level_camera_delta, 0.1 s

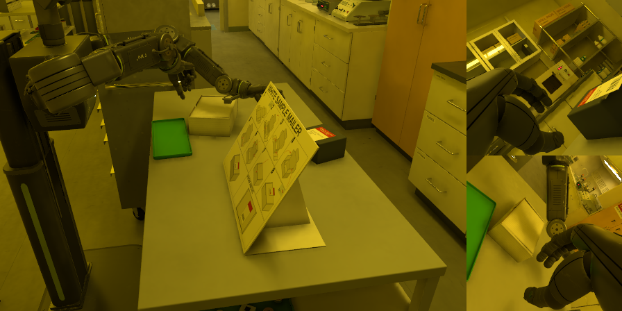R -151 379 1071, 23 97 10, 17 -15 97, 34, tips 13 16 105, 19 63 105, 6 63 105, -8 34 55, -18 33 50. L 140 498 1239, 68 67 -31, -61 74 27, 33, tips 13 -16 104, 20 -62 105, 5 -62 105, -8 -34 56, -17 -33 50. Base. Camera 621, -1 49 87, 100 2 0

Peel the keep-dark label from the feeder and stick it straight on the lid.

R500500499500500500501t500500500m500500499r500499500l500500500 L500500499500500500499t500500500i500500500m500500500r500500500l500500500 B500450500
